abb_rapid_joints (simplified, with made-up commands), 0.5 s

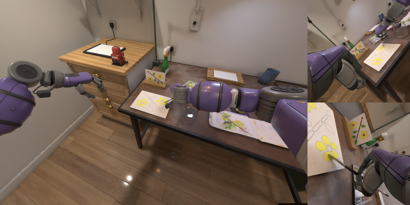R joints 92 51 -88 97 11 -69 58, 609 -314 63, 18 -51 -84, 98 5 19, 0, tips 18 37 106, 19 54 108, 6 45 63, -10 43 56. L joints 83 37 -39 80 89 -66 -40, 619 132 189, 13 -25 -96, -45 85 -28, 32, tips 15 -23 124, 21 -70 126, 4 -70 125, -13 -71 122. Torso joints 393. Base. Camera 176 -22 523, 66 -19 -72, -28 -96 0
T_ROB_R: MoveAbsJ [91.9,51.1,-87.8,96.9,10.8,-69.3,58.3], v10, fine, tool0;
T_ROB_R: g_MoveTo 0.0;
T_ROB_R: Set_thumb [17.7,37.2,106.2];
T_ROB_R: Set_index [19.1,54.0,107.6];
T_ROB_R: Set_middle [6.4,44.5,63.0];
T_ROB_R: Set_ring [-10.0,42.7,55.8];
T_ROB_L: MoveAbsJ [83.2,37.5,-39.3,80.1,88.9,-65.5,-39.5], v10, fine, tool0;
T_ROB_L: g_MoveTo 31.8;
T_ROB_L: Set_thumb [14.9,-23.4,124.4];
T_ROB_L: Set_index [21.3,-70.3,125.7];
T_ROB_L: Set_middle [4.0,-70.1,125.2];
T_ROB_L: Set_ring [-12.6,-70.8,121.6];
Set_torso [393.3];
Set_base [0.0,0.0,0.0];

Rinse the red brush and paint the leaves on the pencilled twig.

T_ROB_R: MoveAbsJ [94.9,53.2,-88.2,101.6,13.3,-72.3,57.3], v60, fine, tool0;
T_ROB_R: Set_thumb [18.2,49.1,100.2];
T_ROB_R: Set_index [21.9,40.7,97.2];
T_ROB_R: Set_middle [6.4,44.6,63.0];
T_ROB_R: Set_ring [-10.0,42.8,55.7];
T_ROB_L: MoveAbsJ [83.3,37.5,-39.2,80.2,88.9,-65.6,-39.4], v10, fine, tool0;
T_ROB_L: Set_thumb [15.0,-23.7,124.4];
T_ROB_L: Set_middle [4.0,-70.2,125.2];
T_ROB_L: Set_ring [-12.7,-70.7,121.5];
